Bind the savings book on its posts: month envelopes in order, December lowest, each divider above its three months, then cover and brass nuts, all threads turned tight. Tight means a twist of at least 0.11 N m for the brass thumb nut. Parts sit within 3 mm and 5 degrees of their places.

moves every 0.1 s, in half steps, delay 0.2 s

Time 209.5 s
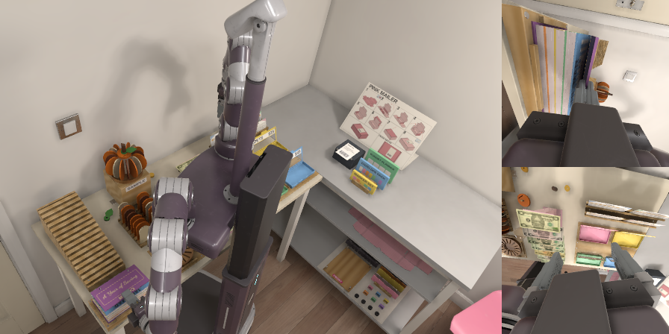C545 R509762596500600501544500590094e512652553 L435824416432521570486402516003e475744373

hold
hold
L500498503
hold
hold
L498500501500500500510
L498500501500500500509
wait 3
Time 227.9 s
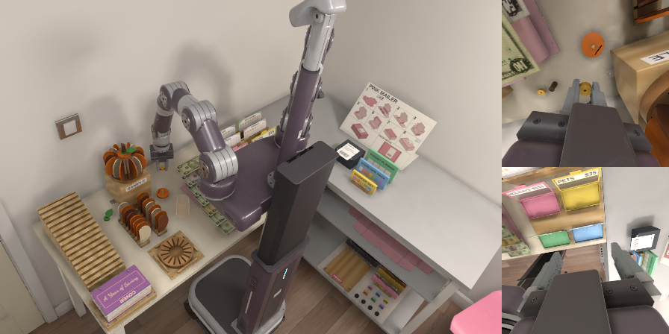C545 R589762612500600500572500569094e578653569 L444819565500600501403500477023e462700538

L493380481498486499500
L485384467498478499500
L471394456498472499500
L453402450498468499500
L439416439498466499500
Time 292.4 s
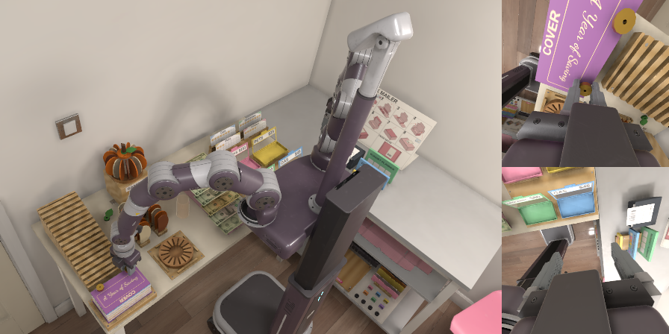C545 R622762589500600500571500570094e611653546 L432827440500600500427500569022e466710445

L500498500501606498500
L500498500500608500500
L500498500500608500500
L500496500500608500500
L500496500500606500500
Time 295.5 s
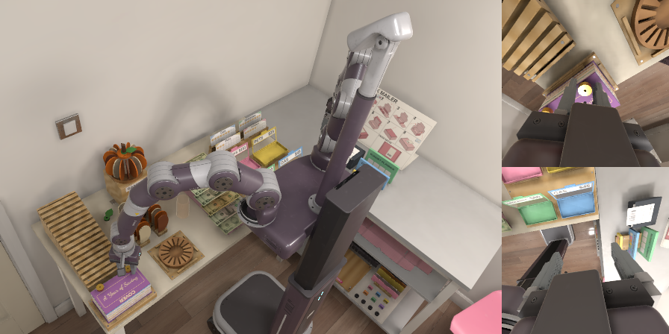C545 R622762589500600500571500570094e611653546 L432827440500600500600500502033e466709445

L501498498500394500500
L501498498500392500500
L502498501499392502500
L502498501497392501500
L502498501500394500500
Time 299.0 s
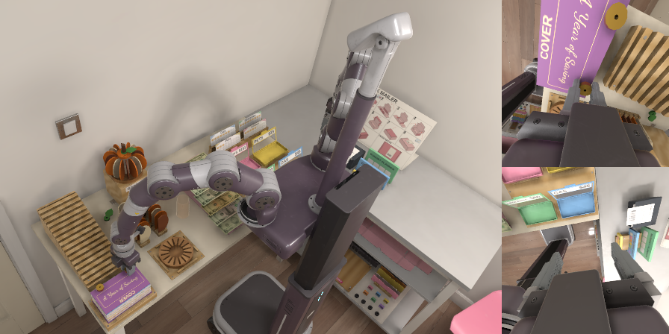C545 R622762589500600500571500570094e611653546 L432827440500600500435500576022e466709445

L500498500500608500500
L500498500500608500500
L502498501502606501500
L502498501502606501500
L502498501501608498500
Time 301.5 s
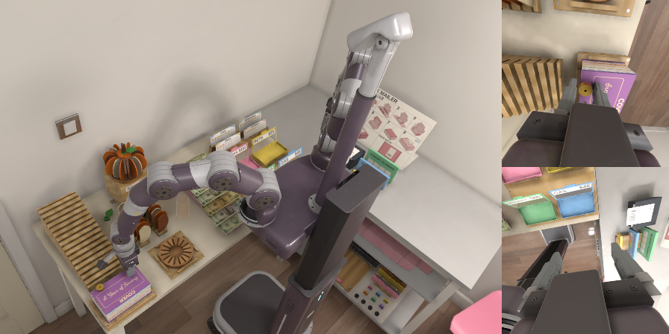C545 R622762589500600500571500570094e611653546 L432827440501600500576500435033e466710445

L502498501500392500500
L502498501498392499500
L502498501498392499500
L502498501499394502500
L501498498499394502500
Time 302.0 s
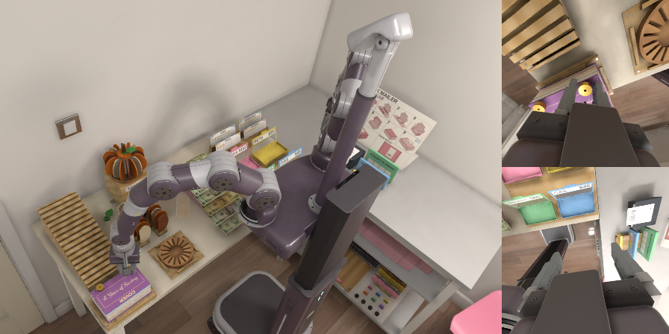C545 R622762589500600500571500570094e611653546 L432827440501600500595499531033e466710445

L501498498500392500500
L503500499500392500500
L502500501500394500500
L502498501500394500500
L502498501500392500500
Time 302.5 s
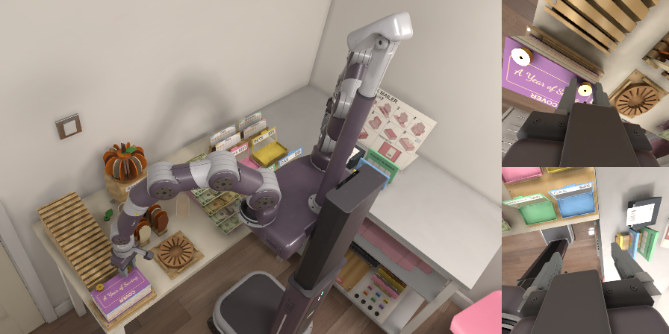C545 R622762589500600500571500570094e611653546 L432828440500600500523500597033e466710445

L503498499500392500500
L501498498500394500500
L501498498500394500500
L502498501500392500500
L502498501497392501500
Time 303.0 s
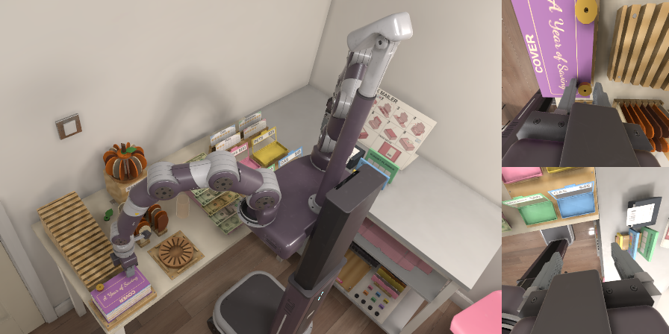C545 R622762589500600500571500570094e611653546 L432828440501600500429500570033e466710445

L502498501497394501500
L503498499500394500500
L501498498500392500500
L501498498499392502500
L502498501499392502500
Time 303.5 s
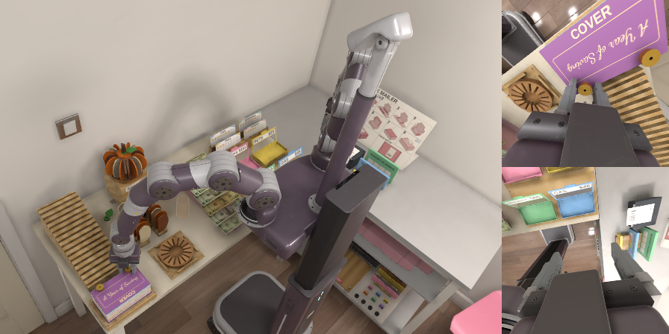C545 R622762589500600500571500570094e611653546 L432828440501600500403501476033e466710445

L502498501500394500500
L502498501500394500500
L503498499499400502481
L503498499499440502500
L500498500500490500500
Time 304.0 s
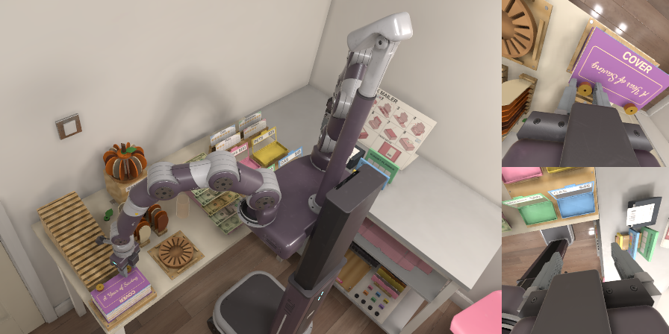C545 R622762589500600500571500570094e611653546 L432827440501600500470500405033e466710445

L500498500500546500500
L500498500500588500500
L502498501500604500500
L502498501500602500500
L502498501500578500500
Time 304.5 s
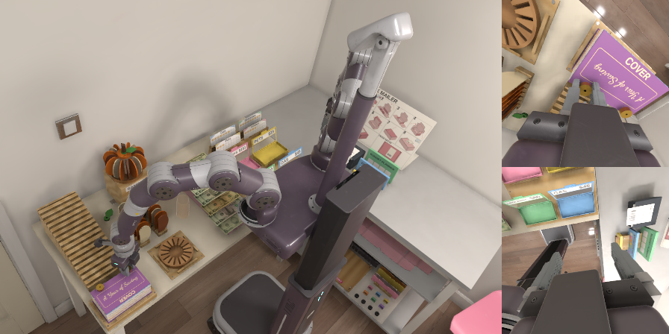C545 R622762589500600500571500570094e611653546 L432828440501600500445500417023e466710445

L500498500500550500500
L500498500500538500500
L500498500500536500500
L502498501500536500500
L502498501500540500500
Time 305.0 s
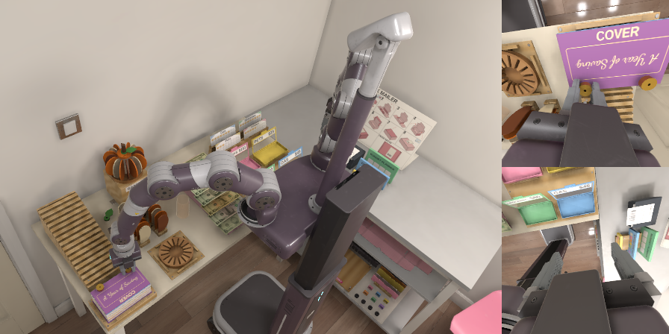C545 R622762589500600500571500570094e611653546 L432828440500600499407500462023e466710445

L502498501501564498500
L502498501503592499500
L502498501503604499500
L500498500500606500500
L500498500500608500500
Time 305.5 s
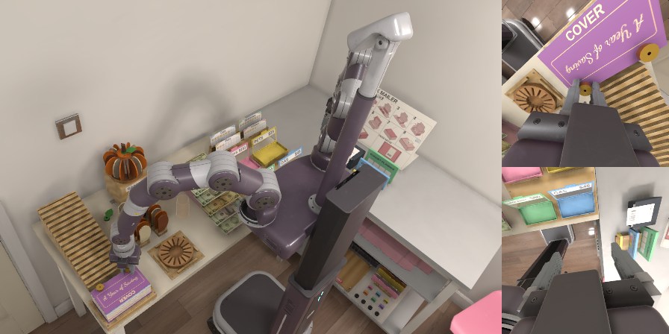C545 R622762589500600500571500570094e611653546 L432828440500600500403500524023e466710445

L500498500500608500500
L500498500500608500500
L500498500500602500500
L500498500500576500500
L500498500500550500500
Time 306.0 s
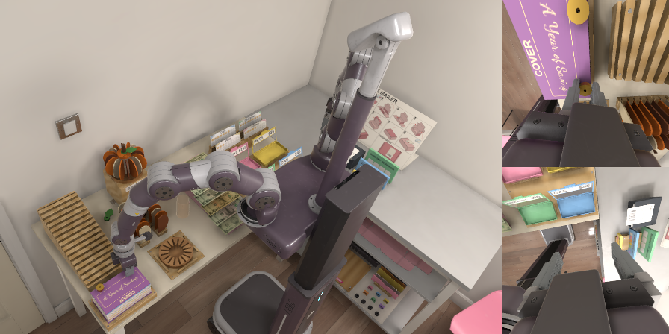C545 R622762589500600500571500570094e611653546 L432828440500600500470500595023e466710445

L502498501500538500500
L502498501500536500500
L502498501500536500500
L500498500500540500500
L500498500501564498500
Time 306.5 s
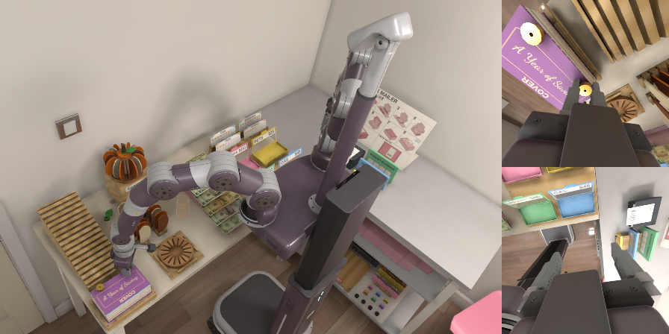C545 R622762589500600500571500570094e611653546 L432828440500600500516500599023e466710445

L500498500501592498500
L500498500502604501500
L502498501502606501500
L502498501500608500500
L502498501500608500500
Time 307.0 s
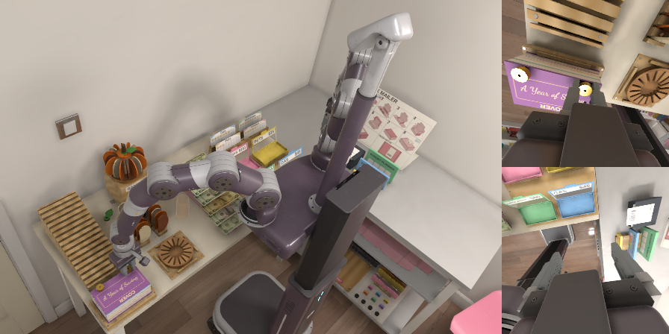C545 R622762589500600500571500570094e611653546 L432828440501600500580500560023e466710445

L502498501502606501500
L502498501503606499500
L500498500501608498500
L500498500500608500500
L500498500500608500500
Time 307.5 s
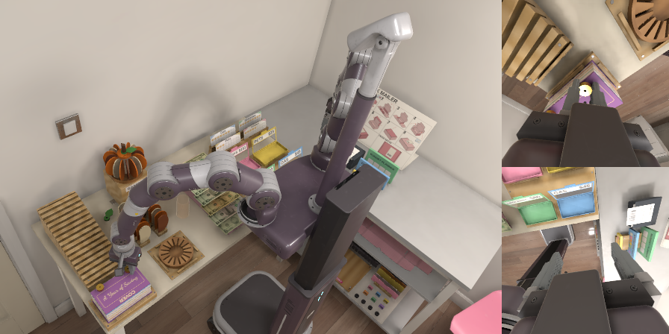C545 R622762589500600500571500570094e611653546 L432828440501600500593499463023e465710445

L500498500500600500500
L500498500502562501500
hold
hold
L500498500500500500500
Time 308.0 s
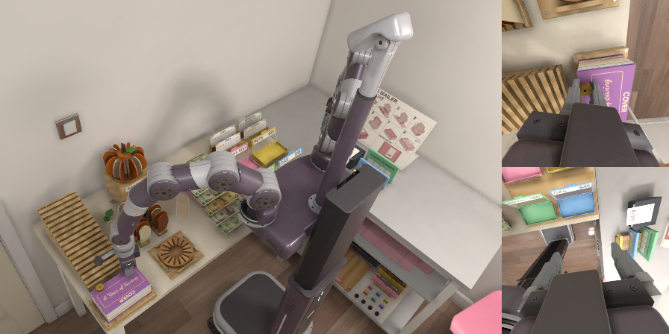C545 R622762589500600500571500570094e611653546 L432828440501600500539500408023e465710445

hold
L500498500499500502510
L500498500499498502500
L503498499500490500500
L503498499500456500500
L503498499500420500500
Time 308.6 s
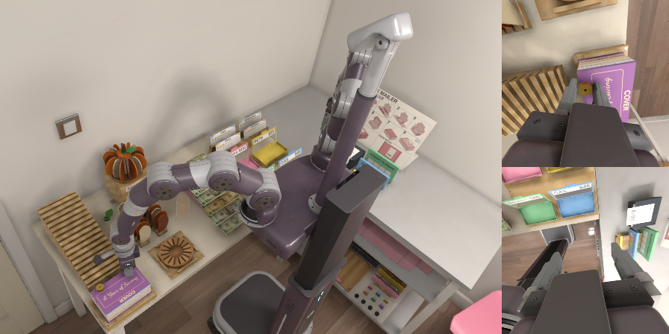C545 R622762589500600500571500570094e611653546 L432828440500600500540500408033e465710445

L502498501500406500500
L502498501500404500500
L503498499500404500500
L503498499498404499500
L502498501498404499500
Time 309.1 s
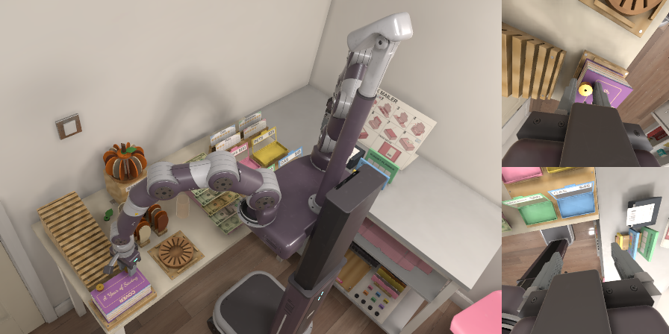C545 R622762589500600500571500570094e611653546 L432828440500600500593500463033e466710445

L502498501500404500500
L503498499499404502500
L503498499499404502500
L502498501500404500500
L500500500500404500500
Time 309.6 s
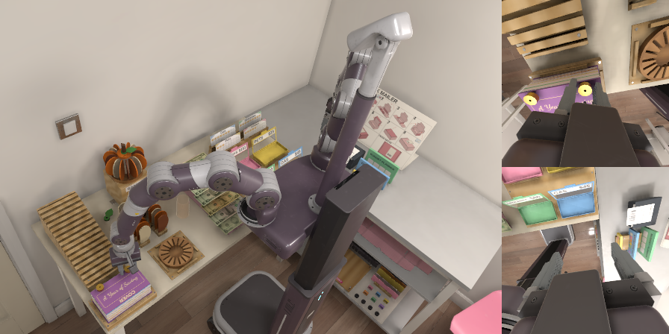C545 R622762589500600500571500570094e611653546 L432828440500600500586500551033e466709445

L501500498500404500500
L503498499500404500500
L502498501500404500500
L502498501500412500481
L503498499500448500500
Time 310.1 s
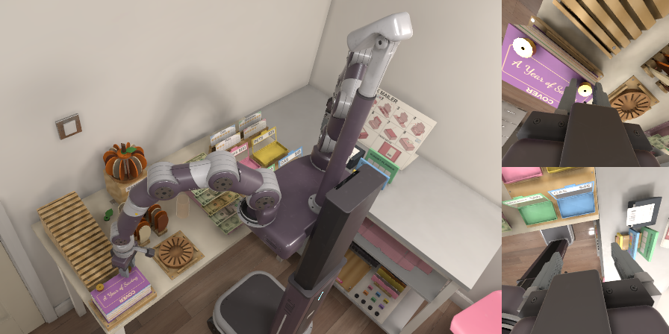C545 R622762589500600500571500570094e611653546 L432828440500600500511500599033e466710445

L503498499500492500500
L500498500500546500500
L500498500500588500500
L500498500500606500500
L501498498500608500500
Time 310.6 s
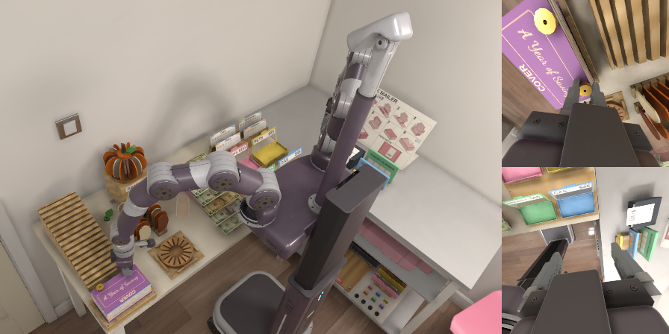C545 R622762589500600500571500570094e611653546 L432828440501600500504500600023e466710445

L501498498500608500500
L503498499500604500500
L502498501500580500500
L502498501500556500500
L502498501501546498500
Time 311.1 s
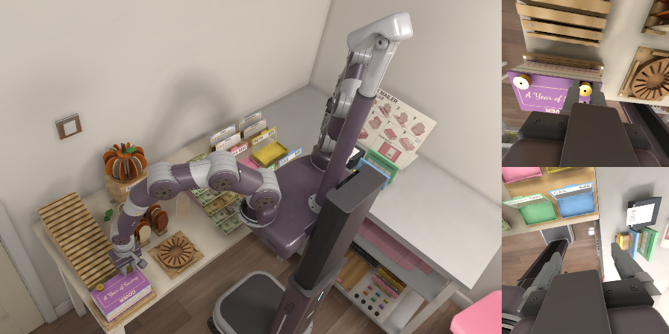C545 R622762589500600500571500570094e611653546 L432828440500600499585500552023e466710445

L503498499501544498500
L501498498500544500500
L501498498500544500500
L500498500500544500500
L500498500500544500500
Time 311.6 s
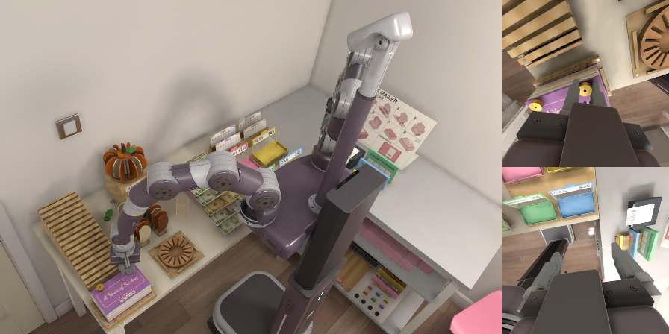C545 R622762589500600500571500570094e611653546 L432828440501600499600500510023e465710445

L502498501500544500500
L502498501500544500500
L502498501501544498500
L501498498501544498500
L501498498500544500500
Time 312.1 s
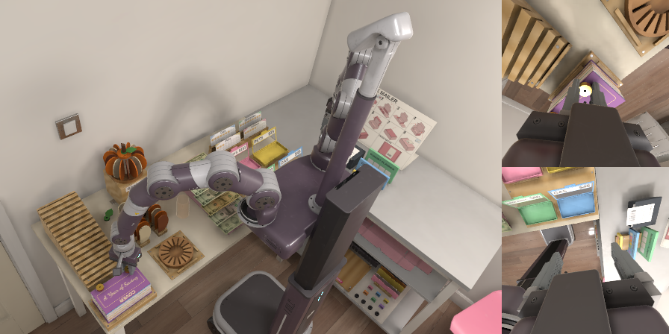C545 R622762589500600500571500570094e611653546 L432828440500600499595499468023e465710445

L500498500500544500500
L500498500500544500500
L500498500500544500500
L500498500500544500500
L502498501500494500500
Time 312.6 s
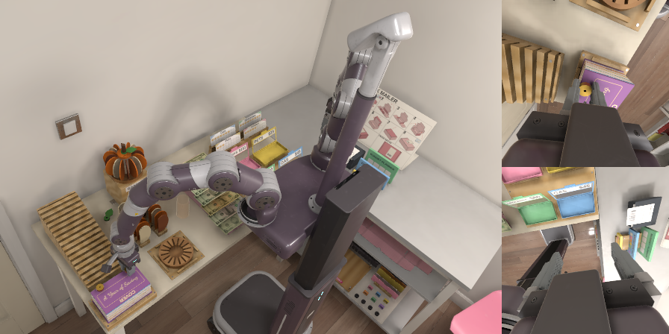C545 R622762589500600500571500570094e611653546 L432828440501600500573499432023e465710445

hold
hold
hold
hold
L502498501500506500500
L502498501500514500500
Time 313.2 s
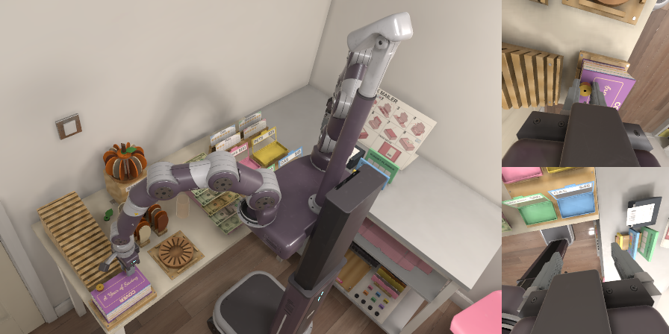C545 R622762589500600500571500570094e611653546 L432828440501600500572499430022e465710445

hold
hold
L502498501500496500513
L502494501500492500500
L500476500500494500500
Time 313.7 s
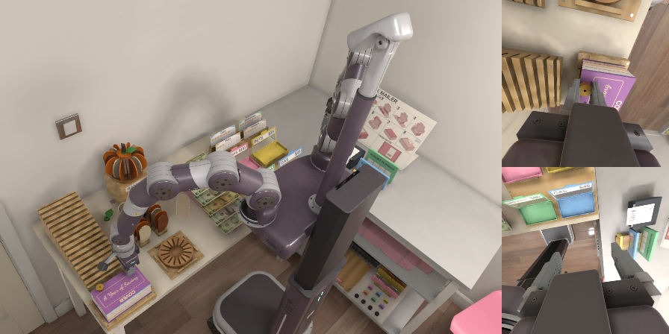C545 R622762589500600500571500570094e611653546 L432828440501600500568499427022e465710445

L501454498
L503424499
L503404499
L503408499
L503428499
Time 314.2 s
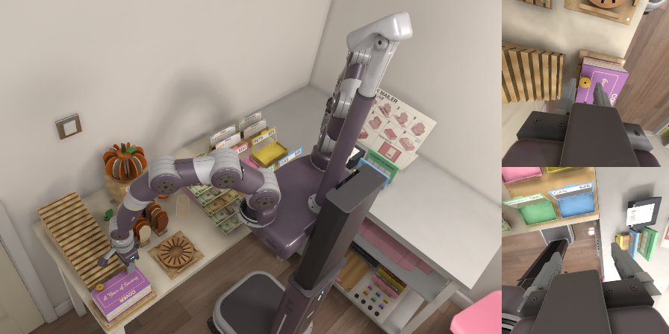C545 R621762589500600500571499570094e611653546 L432815440500600500570499429035e469697446

L500460500
L500486500
hold
hold
hold
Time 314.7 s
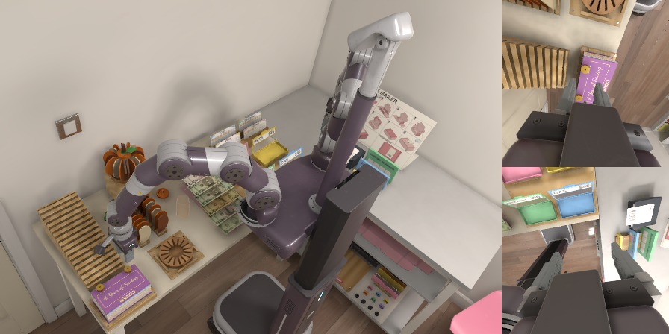C545 R622762589500600500571500570094e611653546 L432803440501600500570499429035e472689446

hold
hold
hold
hold
hold
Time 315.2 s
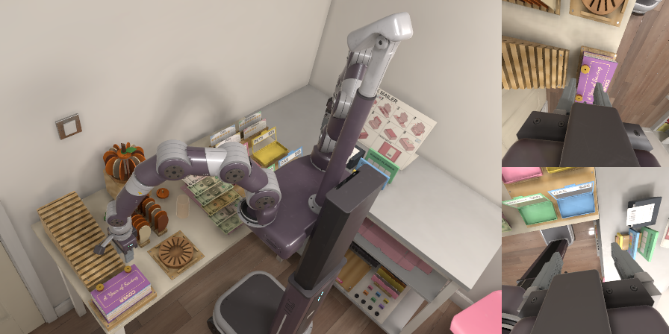C545 R622762589500600500571500570094e611653546 L432803440501600500570499429035e472689446

hold
hold
hold
hold
hold
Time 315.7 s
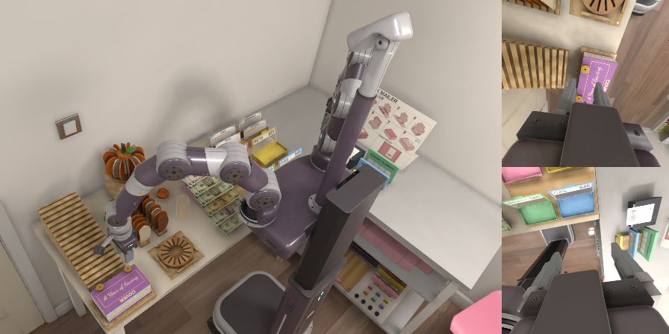C545 R622762589500600500571500570094e611653546 L432803440501600500570499429035e472689446

done
